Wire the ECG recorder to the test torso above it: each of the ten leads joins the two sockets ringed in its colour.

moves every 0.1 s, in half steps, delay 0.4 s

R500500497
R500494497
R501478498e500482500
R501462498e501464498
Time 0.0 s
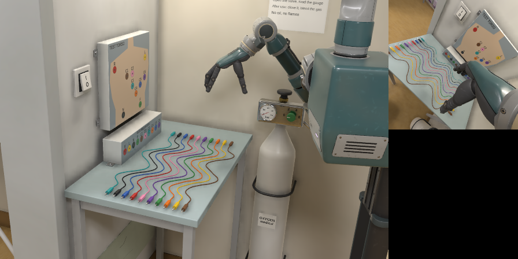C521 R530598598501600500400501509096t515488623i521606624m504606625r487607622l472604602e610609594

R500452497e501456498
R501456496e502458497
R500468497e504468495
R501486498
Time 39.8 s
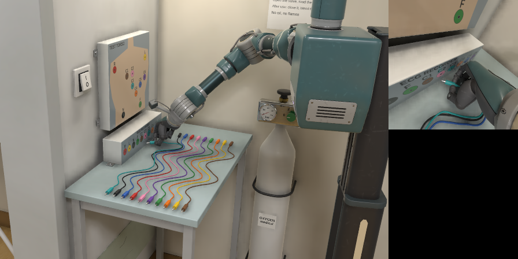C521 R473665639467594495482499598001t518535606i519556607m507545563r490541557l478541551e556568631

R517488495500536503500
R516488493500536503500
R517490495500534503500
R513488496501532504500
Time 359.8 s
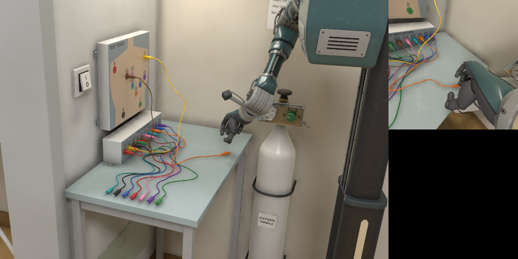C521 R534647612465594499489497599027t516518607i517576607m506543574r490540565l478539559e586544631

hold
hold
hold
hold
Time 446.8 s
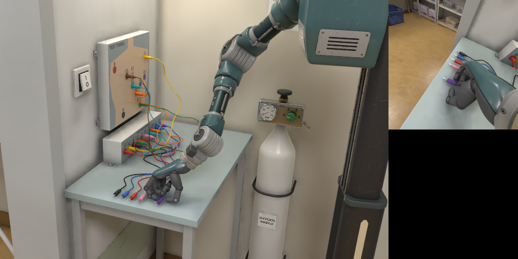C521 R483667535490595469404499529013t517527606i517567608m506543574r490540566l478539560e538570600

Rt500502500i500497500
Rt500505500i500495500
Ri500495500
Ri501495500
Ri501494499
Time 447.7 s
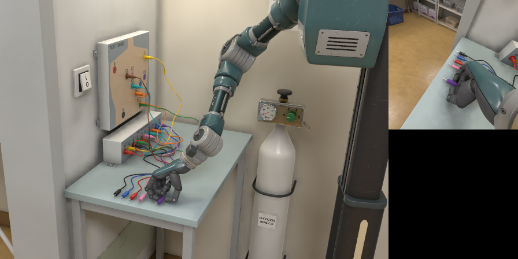C521 R483667535489595469404499529005t517532606i518561608m506543574r490540566l478539560e538570600

Rt501504498i501496497m500501499r500500499l501500499
Rt501510494i502491493m500500497r500500497l501500497
R501500499t502514492i503486491m500500497
Ri503487492m500500497r500500497l501500497
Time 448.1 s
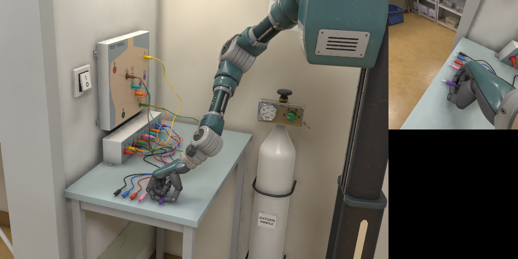C521 R482667535489595469404499529001t517533607i518557609m506543574r490540566l478539560e538570600

Rt502514493i503486492m500500497r500500497l500500498
Rm500500497l500500498
Rm500500497r500500497l500500498
Rm500500497l500501498
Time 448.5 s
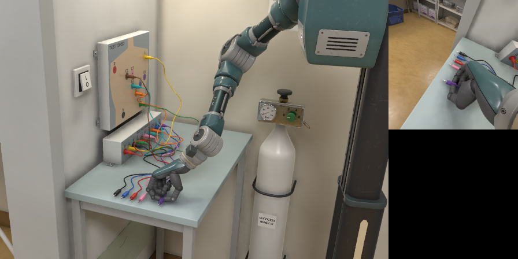C521 R482667535489595469404499529000t518535605i519556607m506543571r490540563l479539557e538570599

Rm500500497r500501497l500501498
hold
Rm500501498l500501498
R501494499m500501498r499501499
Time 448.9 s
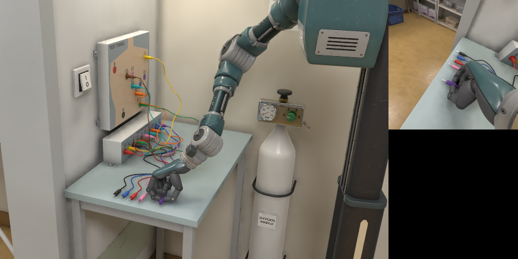C521 R482667535489595469404499529000t518535606i519555607m506543567r491540560l479540554e538570600

R501488499
R499474501500504500500
R496458504497510500500m500501499r500501499l500501499
R491442514497520500500e501476524
R487432524499528501500e501474527
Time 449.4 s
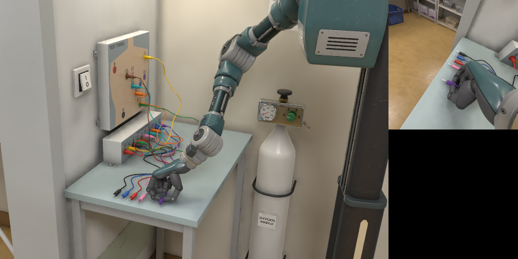C521 R483667535490595469404499529000t518535606i519555607m506544564r490541557l478541552e538570600

R484434538499534504500e507478527
R487444547499538504500e514482526
R491454556497540503500e518484524
R494462562499540501500e520486526
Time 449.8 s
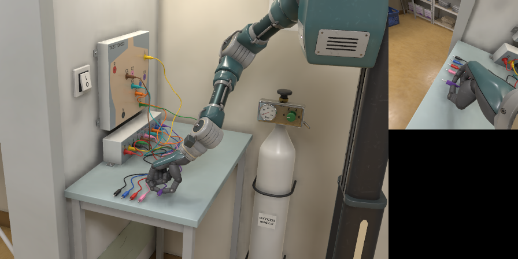C521 R481659536487594469407499536000t518535606i519555607m506545563r490542556l478542551e538567603

R501468569500538503500e524486527
R506470575499538504500e528484529
R513474585499540504500e534480531
R519476591499540504500e536478534
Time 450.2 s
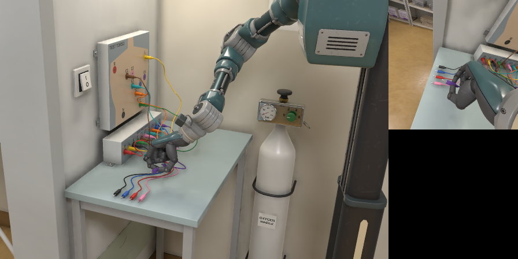C521 R478647546477593472419498559000t518535606i519555608m506545562r490542556l478542551e540563609

R524476596500540503500e541474536
R527476599500538503500e545472537
R531478601499538501500e545466537
R534478601497536503500e546464536
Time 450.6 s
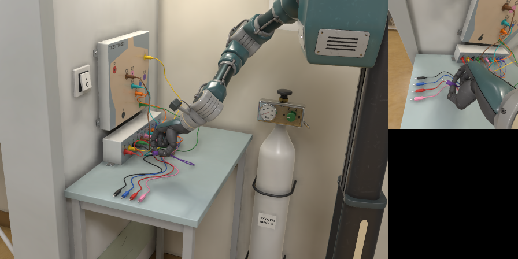C521 R478641562467592479439497579000t518535606i519555608m506545562r490542556l478542551e546560615

R534478601499536504500e546462533
R536478602500534503500e546460530
R536478599500534503500e544458527
R536478599499532501500e544458525
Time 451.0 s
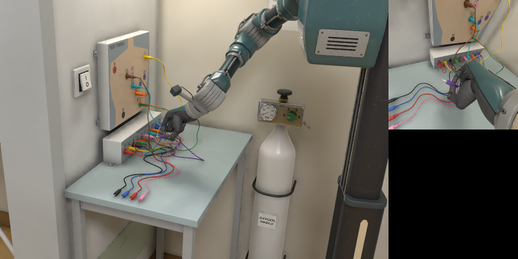C521 R484636584461591488463496593000t518535606i519555608m506545562r490542556l478542551e555554622

R536476599499532501500e542456523
R534472601500534503500e539456520
R529466601500534503500
R522462599500534503500
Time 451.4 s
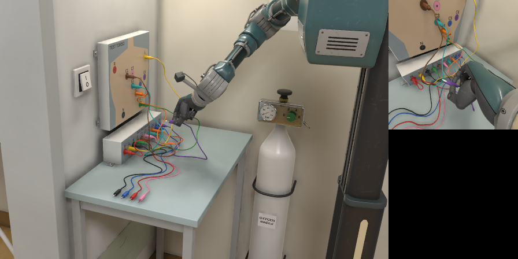C521 R491631606456590497488497599000t518535606i519555608m506545562r490542556l478542551e564546628

R507454596500532503500
R492448592500530503500
R461448580499524501500
R437454567500518500500
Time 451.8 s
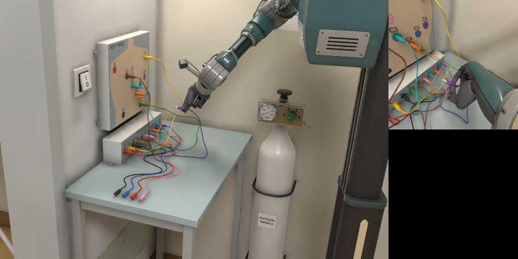C521 R497626624455589506508497600000t518535606i519555608m506545562r490542556l478542551e572537633

R420466550500510500500
R422478537e448518490
R435488525e453514490
R452492519e463510491
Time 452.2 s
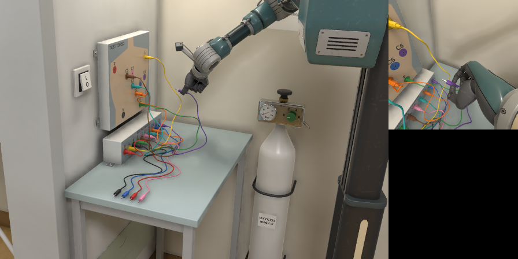C521 R496615647456588516532499595000t518535606i519555608m506545562r490542556l478542551e575531634

R469496511t501515492i503485491r500501500
R479498507501500501500
R487498501
R494498500
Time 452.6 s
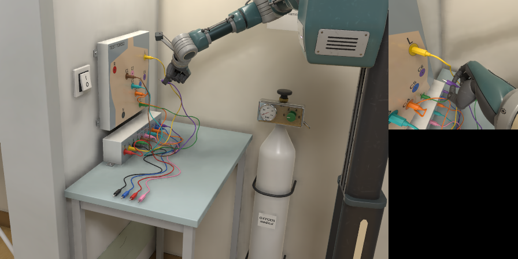C521 R480610656456588517536500593000t518535606i519555608m506545562r490542556l478542551e565534632

Rt502516491i503485490
R501498499
hold
hold
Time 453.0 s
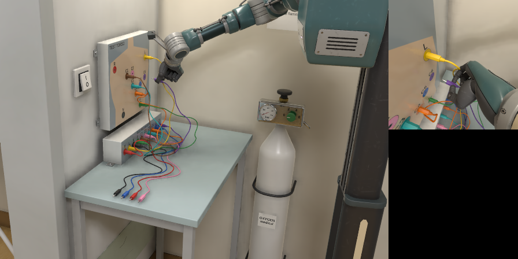C521 R475610658456588518536500593000t518535606i519555608m506545562r490543556l478542551e561536631

hold
hold
hold
R504498496
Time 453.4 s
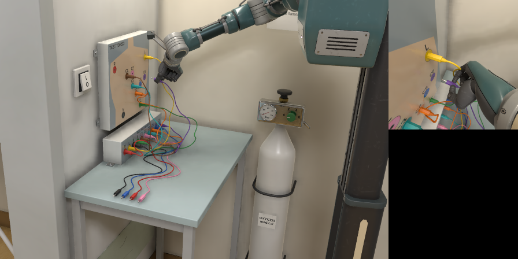C521 R474610658456588518536499593000t518535606i519555608m506545562r490543556l478542551e561536631

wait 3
R493494501500498497500
R483492503499496493500
R479492504499494490500
R480494503499494490500
R484494504
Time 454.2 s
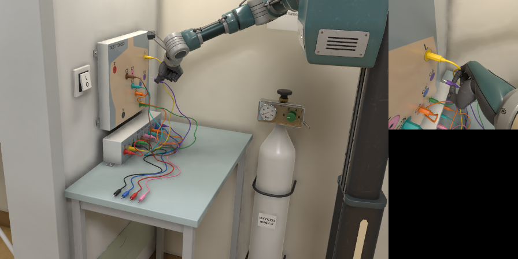C521 R474610658456588518536499593000t518535606i519555608m506545562r490543556l478542551e561536631

R489498503
R493500501500500500500
R496498501
R496496499
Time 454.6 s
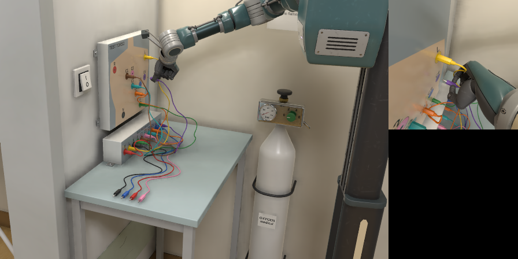C521 R470610659461591515533498594000t518535606i519555608m506545562r490543556l478542551e558537630

R497494497
R499494496
R499492496
R497494497
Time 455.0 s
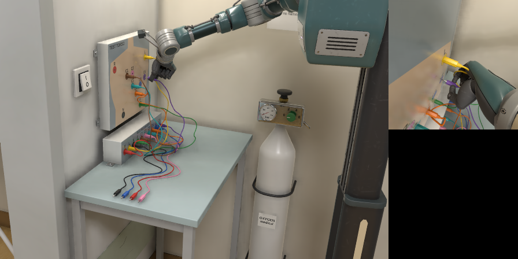C521 R468610660462591515533498594000t518535606i519555608m506545562r490543556l478542551e556537629

R496496499
R494498500
R494498500
R493498499
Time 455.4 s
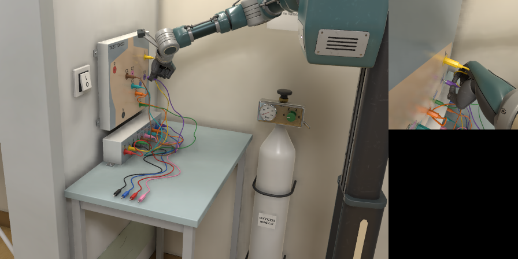C521 R468609660462591515533498594000t518535606i519555608m506545562r490543556l478542551e555537629

hold
R496496499
hold
hold
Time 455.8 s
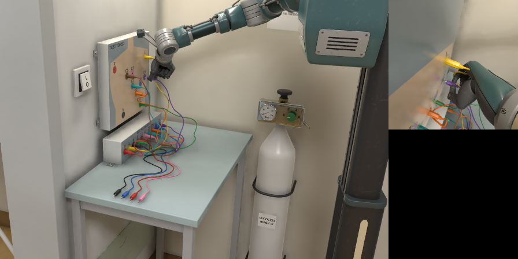C521 R468609661461591515533498594000t517535606i519555608m506545562r490543556l478542551e555538629

hold
hold
hold
hold
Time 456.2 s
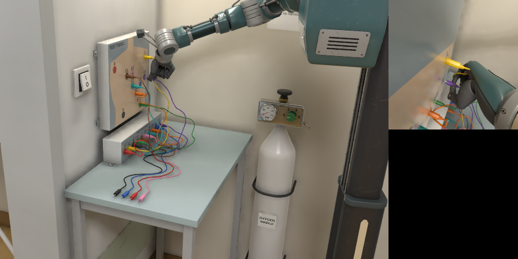C521 R467609661461591515533498594000t517535606i519555608m506545562r490543556l478542551e555538629

R496494496501502501500
R496494496503506506500t503523485i505479484m500500501
R494494494503508509500t505527481i507475479
R494492494503508509500t505528480i507474478
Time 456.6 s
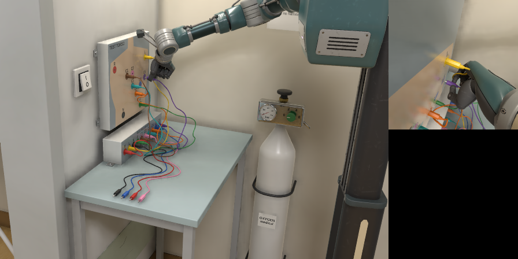C521 R467609661461591515533498594000t517535606i519555608m506545562r490543556l478542551e555538629

R492490497504506510500
R489490497504506510500t506528479i507473477
R487492498
R484492498
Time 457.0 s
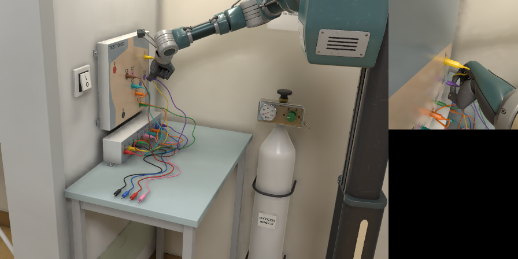C521 R467609661458589518537498593000t516536606i518556609m506545563r490543556l478542551e554538628

R482492501500500503500t506528478i507472475m500500499
R479492501
R476492501
R475494503
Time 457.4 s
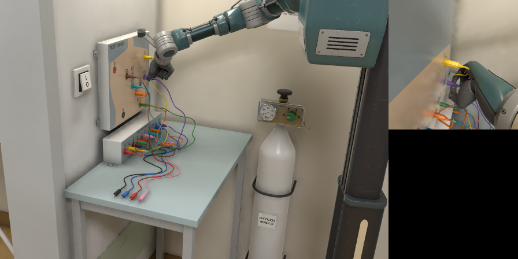C521 R466609661455587521540498591000t515537607i518556609m506545563r490543556l478542551e554539628

R475494503
R475494503
R475494503
hold
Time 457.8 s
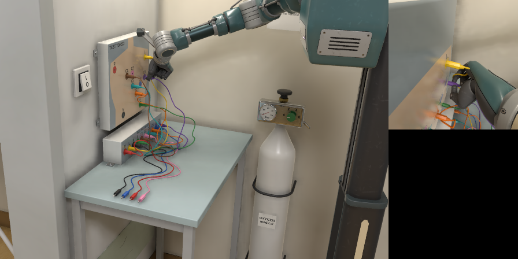C521 R465608661455586522541499591000t513538606i518557609m506545562r490543556l478542551e553540627

hold
hold
hold
R492496500496494490500
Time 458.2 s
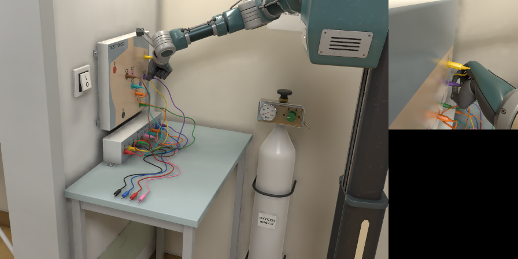C521 R464608661454586522541499591000t511538605i518557609m506545562r490543556l478542551e552540627

R504496499493490484500t510525482i507472477
R504496499494490486500t509519488i505479484m500499503r500499502l500499501
Rt506505497i502493494m500499506r500498506l501498505
R499496496t505495502i500504498m500498508r500498505
Rt504494502i499506499m500500506r500499507
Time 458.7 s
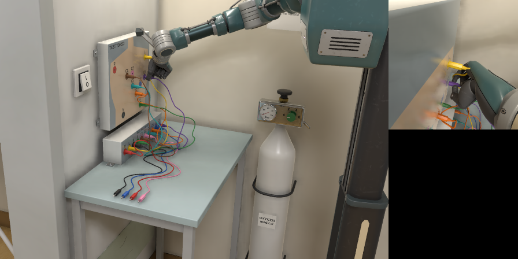C521 R464608661456588520539499592000t512538606i518557609m506545562r490543556l478542551e552540627

Rt503494501i499506499m500500506r500499505l500500502
Rt501497499i499503500m500500502r500499503
Rt500500499m500500502r500500501l500500502
R501496496m500500501
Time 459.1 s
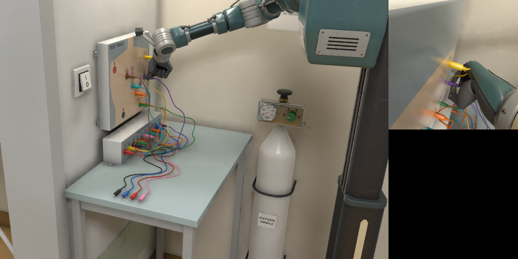C521 R465608661458589517536499593001t517535607i519558608m506543569r490541561l479540555e553539628

R516498490t499501500
R528500486i500499500m500500501l500499501e517488509
R527500488
hold
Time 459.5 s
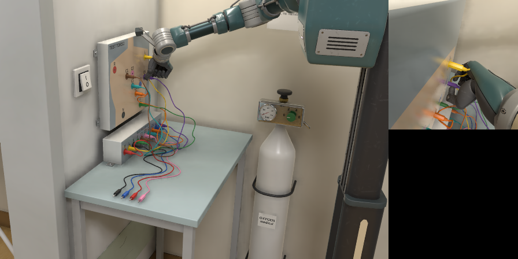C521 R465608661458589517536499593007t518531607i518563608m506544573r490540566l478540557e553539628

Rl501500501
Rt500502500i500497500
Rt500504500i500495500
Rt500504500i501495500
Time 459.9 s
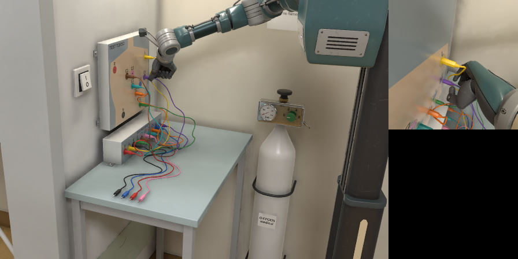C521 R469608660459590517536499593006t517532607i518562608m506543574r490540566l478539559e556537629

Rt500503500i501495500
Rt500502500i501495500
Rt500502500i500495500
Rt500502500i500496500
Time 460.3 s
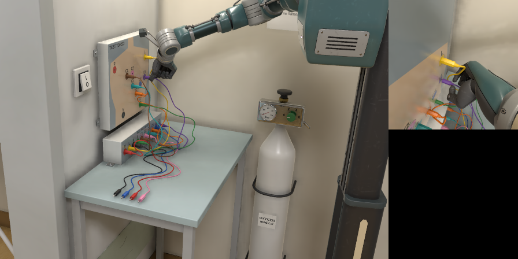C521 R469609660460590517536499593002t517534607i518559608m506543574r490540566l479539559e556537629

Rt500501498i500498498
Rt501507495i502493495m500500497r500500498l500500498
Rt502512492i503488491r500500497
Rt502515491i503485490m500500497l500500497
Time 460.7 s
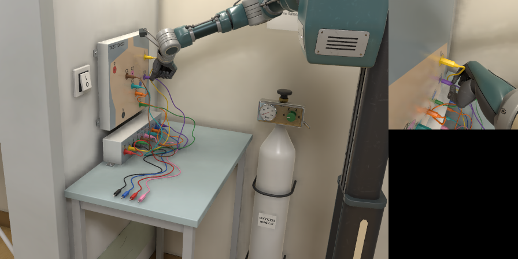C521 R469609660460590517536499593000t517537607i519554608m506543574r490540566l479539559e556537629

Rt501513493i502486492m500500497r500500497
Rt501508496i502491495m500500497r500500497l501501498
Rt501507497i502492496m500500497r500500497l501501498
Rt501508496i502491495m500500497r500500497l500501498
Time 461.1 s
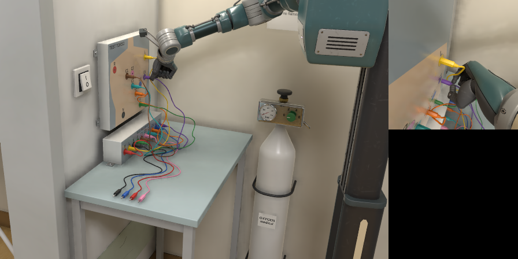C521 R469609660460590517536499593000t518537606i519553608m506544572r490540564l479539558e556537629

Rt501511494i501489492m500500497l500500498
R493496496t501513493i498488492m500500497r500501497l500500498
R492496497t502514492i497488491m500500497l500500498
R492496500t503514492i502486490m500501498r499501498
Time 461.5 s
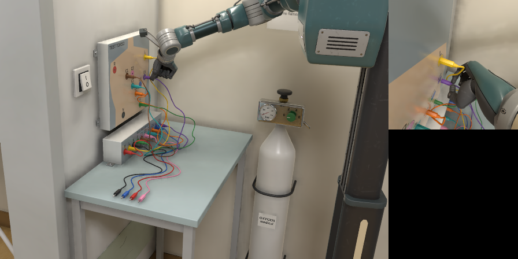C521 R470609660460590517536499593000t518537606i520553609m506544568r491540561l479540555e556537629

R489496503t504514492i503485490m500501498r499501499l500501499
R484496501m500501499l500501499
R479496501r500502499
R473496501
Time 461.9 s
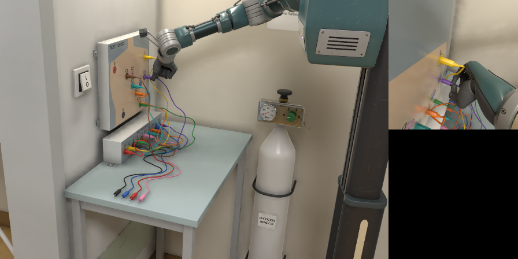C521 R470609660460590517536499593000t515539605i520552608m506544564r491541557l479541552e556537629

R469496503
R467496504
R467494504
hold
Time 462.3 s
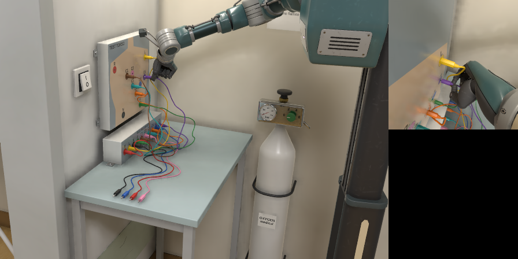C521 R469609660460590517537498593000t514539605i519552608m507545563r490542556l478542551e555538629

hold
R489494503500500500500t506517490i504483487
R506496500t507520487i505480484m500500501
R507498499t506514491i503486489m500500502r500499502l500499501
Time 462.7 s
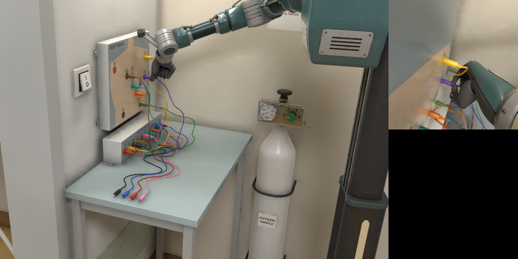C521 R468609660461590517537498593000t513539605i519552608m507545563r490543556l478542551e553538628

Rt504502499i500500497m500499507r500498506l501498505
Rt504491504i498512501m500500507r500499506
R497494494t504489504i498514502m500500504r500499504l500499503
Rt505488504i498512502m500500502r500500502l500500502
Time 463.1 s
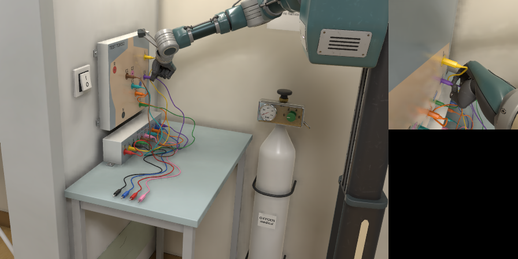C521 R469609660460590517537498593000t514541604i519550607m507545563r490543556l478542551e554538628

Rt501495501i499504501m500500502r500500502
Rt500500499m500499504r500500502l500500502
Ri500498500r500500502
R511496494r500500502l500500502
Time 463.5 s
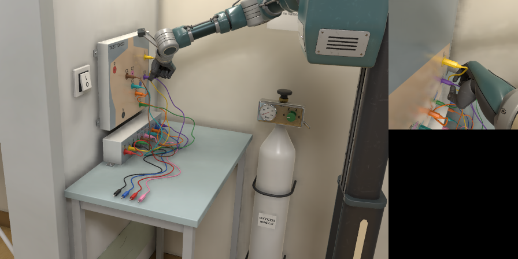C521 R468609660460590517536498593005t517533607i518562608m507544570r490541562l478539556e555538629

R517492492
R528488489r500499501l501500501
R536484485
R544490479
